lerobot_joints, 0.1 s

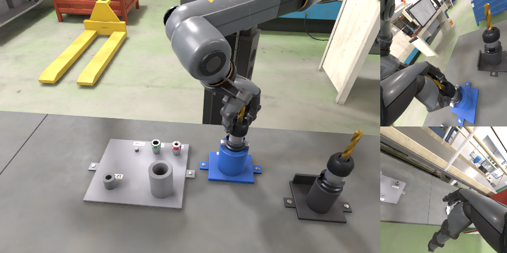R joints 61 72 -21 99 -108 96 -148, 560 -232 343, 0 0 -100, 100 0 0, 96, tips 17 -13 122, 29 106 124, 6 107 125, -18 107 121. L joints 91 53 -91 72 117 -116 -162, 572 285 150, -1 -1 -100, 95 -31 0, 32, tips 14 -24 123, 26 -74 125, 6 -70 124, -14 -43 56. Torso joints 673. Base. Camera 1011 411 519, -66 -37 -65, -50 87 2
{"right_j1.pos": 61.2, "right_j2.pos": 72.1, "right_j3.pos": -21.0, "right_j4.pos": 99.4, "right_j5.pos": -108.1, "right_j6.pos": 95.5, "right_j7.pos": -147.6, "right_grip.pos": 100, "right_thumb_x.pos": 16.8, "right_thumb_y.pos": -12.7, "right_thumb_z.pos": 121.9, "right_index_x.pos": 29.1, "right_index_y.pos": 105.9, "right_index_z.pos": 123.5, "right_middle_x.pos": 5.6, "right_middle_y.pos": 107.0, "right_middle_z.pos": 124.6, "right_ring_x.pos": -18.0, "right_ring_y.pos": 106.8, "right_ring_z.pos": 121.1, "left_j1.pos": 91.5, "left_j2.pos": 53.4, "left_j3.pos": -91.0, "left_j4.pos": 71.8, "left_j5.pos": 116.9, "left_j6.pos": -115.9, "left_j7.pos": -161.9, "left_grip.pos": 33, "left_thumb_x.pos": 13.7, "left_thumb_y.pos": -23.7, "left_thumb_z.pos": 122.7, "left_index_x.pos": 26.0, "left_index_y.pos": -74.2, "left_index_z.pos": 124.6, "left_middle_x.pos": 5.6, "left_middle_y.pos": -70.0, "left_middle_z.pos": 124.0, "left_ring_x.pos": -13.6, "left_ring_y.pos": -42.8, "left_ring_z.pos": 56.4, "t1.pos": 672.7, "forward.pos": 0.0, "left.pos": 0.0, "turn_left.pos": 0.0}

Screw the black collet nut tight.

{"right_j1.pos": 61.7, "right_j2.pos": 71.6, "right_j3.pos": -21.4, "right_j4.pos": 99.2, "right_j5.pos": -108.4, "right_j6.pos": 95.7, "right_j7.pos": -147.5, "right_grip.pos": 100, "right_thumb_x.pos": 16.8, "right_thumb_y.pos": -12.7, "right_thumb_z.pos": 121.9, "right_index_x.pos": 29.1, "right_index_y.pos": 105.9, "right_index_z.pos": 123.5, "right_middle_x.pos": 5.6, "right_middle_y.pos": 107.0, "right_middle_z.pos": 124.6, "right_ring_x.pos": -18.0, "right_ring_y.pos": 106.8, "right_ring_z.pos": 121.1, "left_j1.pos": 91.5, "left_j2.pos": 54.1, "left_j3.pos": -91.2, "left_j4.pos": 74.4, "left_j5.pos": 113.2, "left_j6.pos": -115.7, "left_j7.pos": -167.0, "left_grip.pos": 11, "left_thumb_x.pos": 14.7, "left_thumb_y.pos": -54.7, "left_thumb_z.pos": 112.7, "left_index_x.pos": 25.0, "left_index_y.pos": -53.2, "left_index_z.pos": 119.6, "left_middle_x.pos": 5.6, "left_middle_y.pos": -55.2, "left_middle_z.pos": 118.5, "left_ring_x.pos": -13.4, "left_ring_y.pos": -42.5, "left_ring_z.pos": 56.6, "t1.pos": 672.7, "forward.pos": 0.0, "left.pos": 0.0, "turn_left.pos": 0.0}
